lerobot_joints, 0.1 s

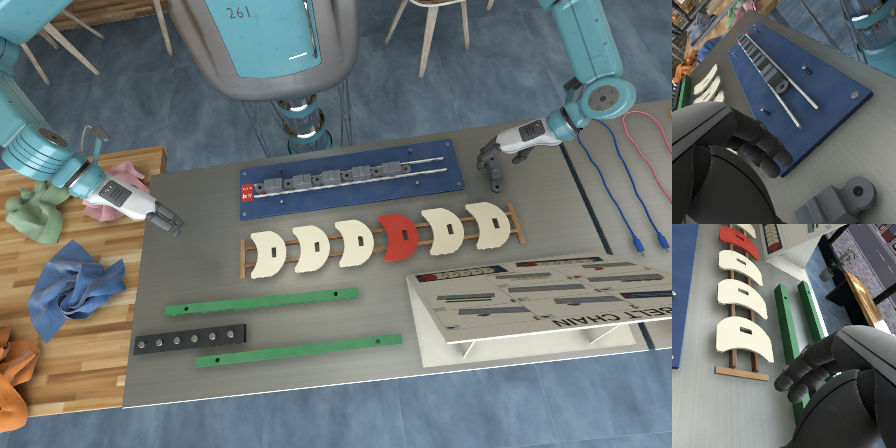R joints 63 68 -72 106 90 -48 -23, 454 -269 152, 0 0 -100, 58 81 0, 56, tips 15 11 124, 22 82 126, 4 82 125. L joints 46 67 -59 61 119 -81 -111, 382 477 64, 0 -1 -100, 2 100 -1, 60, tips 15 -9 124, 21 -84 126, 5 -84 126. Torso joints 400. Base. Camera 755 119 736, -38 -5 -93, 11 99 -10
{"right_j1.pos": 63.4, "right_j2.pos": 67.6, "right_j3.pos": -72.2, "right_j4.pos": 106.0, "right_j5.pos": 90.0, "right_j6.pos": -47.9, "right_j7.pos": -22.7, "right_grip.pos": 58, "right_thumb_x.pos": 15.1, "right_thumb_y.pos": 11.3, "right_thumb_z.pos": 124.0, "right_index_x.pos": 21.7, "right_index_y.pos": 82.3, "right_index_z.pos": 125.5, "right_middle_x.pos": 4.4, "right_middle_y.pos": 82.3, "right_middle_z.pos": 125.0, "left_j1.pos": 46.0, "left_j2.pos": 67.4, "left_j3.pos": -58.9, "left_j4.pos": 60.7, "left_j5.pos": 119.4, "left_j6.pos": -80.7, "left_j7.pos": -111.5, "left_grip.pos": 63, "left_thumb_x.pos": 14.8, "left_thumb_y.pos": -9.0, "left_thumb_z.pos": 124.5, "left_index_x.pos": 21.2, "left_index_y.pos": -84.1, "left_index_z.pos": 125.5, "left_middle_x.pos": 4.5, "left_middle_y.pos": -84.0, "left_middle_z.pos": 125.5, "t1.pos": 400.0, "forward.pos": 0.0, "left.pos": 0.0, "turn_left.pos": 0.0}

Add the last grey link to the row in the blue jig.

{"right_j1.pos": 63.3, "right_j2.pos": 67.6, "right_j3.pos": -72.2, "right_j4.pos": 106.0, "right_j5.pos": 90.0, "right_j6.pos": -47.9, "right_j7.pos": -22.7, "right_grip.pos": 58, "right_thumb_x.pos": 15.2, "right_thumb_y.pos": 11.0, "right_thumb_z.pos": 123.9, "right_index_x.pos": 21.7, "right_index_y.pos": 82.5, "right_index_z.pos": 125.5, "right_middle_x.pos": 4.4, "right_middle_y.pos": 82.3, "right_middle_z.pos": 125.0, "left_j1.pos": 47.4, "left_j2.pos": 64.8, "left_j3.pos": -59.5, "left_j4.pos": 56.3, "left_j5.pos": 116.9, "left_j6.pos": -83.2, "left_j7.pos": -114.9, "left_grip.pos": 63, "left_thumb_x.pos": 14.8, "left_thumb_y.pos": -8.8, "left_thumb_z.pos": 124.4, "left_index_x.pos": 21.2, "left_index_y.pos": -84.6, "left_index_z.pos": 125.5, "left_middle_x.pos": 4.6, "left_middle_y.pos": -84.1, "left_middle_z.pos": 125.6, "t1.pos": 400.0, "forward.pos": 0.0, "left.pos": 0.0, "turn_left.pos": 0.0}
